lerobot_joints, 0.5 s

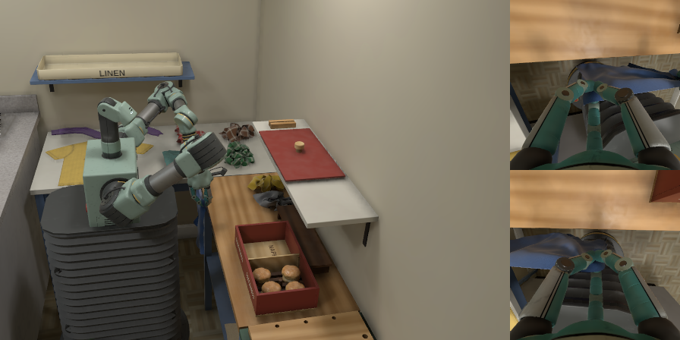R joints 132 19 -111 133 -93 69 26, 344 -35 129, 17 8 -98, -49 -86 -16, 0, tips 0 -5 148, 5 2 148, -6 7 149. L joints 119 55 -99 142 -101 83 2, 345 162 129, 17 -26 -95, 47 -83 31, 0, tips 0 4 147, 6 -4 148, -7 -6 148. Torso joints 207. Base. Camera 127 -1621 1156, 22 85 -49, 97 -22 4
{"right_j1.pos": 132.0, "right_j2.pos": 18.8, "right_j3.pos": -111.2, "right_j4.pos": 132.5, "right_j5.pos": -93.1, "right_j6.pos": 68.9, "right_j7.pos": 26.2, "right_grip.pos": 0, "right_thumb_x.pos": 0.0, "right_thumb_y.pos": -5.5, "right_thumb_z.pos": 148.0, "right_index_x.pos": 5.5, "right_index_y.pos": 2.4, "right_index_z.pos": 148.0, "right_middle_x.pos": -6.3, "right_middle_y.pos": 6.5, "right_middle_z.pos": 149.1, "left_j1.pos": 118.8, "left_j2.pos": 54.5, "left_j3.pos": -99.2, "left_j4.pos": 141.5, "left_j5.pos": -101.3, "left_j6.pos": 83.4, "left_j7.pos": 2.2, "left_grip.pos": 0, "left_thumb_x.pos": 0.0, "left_thumb_y.pos": 3.9, "left_thumb_z.pos": 147.4, "left_index_x.pos": 6.2, "left_index_y.pos": -3.6, "left_index_z.pos": 148.0, "left_middle_x.pos": -6.8, "left_middle_y.pos": -6.4, "left_middle_z.pos": 148.0, "t1.pos": 207.2, "forward.pos": 0.0, "left.pos": 0.0, "turn_left.pos": 0.0}

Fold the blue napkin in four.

{"right_j1.pos": 130.9, "right_j2.pos": 18.5, "right_j3.pos": -113.2, "right_j4.pos": 131.3, "right_j5.pos": -96.1, "right_j6.pos": 68.1, "right_j7.pos": 26.3, "right_grip.pos": 24, "right_thumb_x.pos": 0.0, "right_thumb_y.pos": 20.0, "right_thumb_z.pos": 131.4, "right_index_x.pos": -24.2, "right_index_y.pos": -13.8, "right_index_z.pos": 122.7, "right_middle_x.pos": 24.5, "right_middle_y.pos": -14.4, "right_middle_z.pos": 123.0, "left_j1.pos": 118.0, "left_j2.pos": 54.0, "left_j3.pos": -101.4, "left_j4.pos": 140.5, "left_j5.pos": -105.0, "left_j6.pos": 81.7, "left_j7.pos": 2.8, "left_grip.pos": 22, "left_thumb_x.pos": 0.0, "left_thumb_y.pos": -20.1, "left_thumb_z.pos": 131.8, "left_index_x.pos": -22.0, "left_index_y.pos": 12.9, "left_index_z.pos": 123.8, "left_middle_x.pos": 22.0, "left_middle_y.pos": 12.5, "left_middle_z.pos": 123.6, "t1.pos": 207.9, "forward.pos": 0.0, "left.pos": 0.0, "turn_left.pos": 0.0}
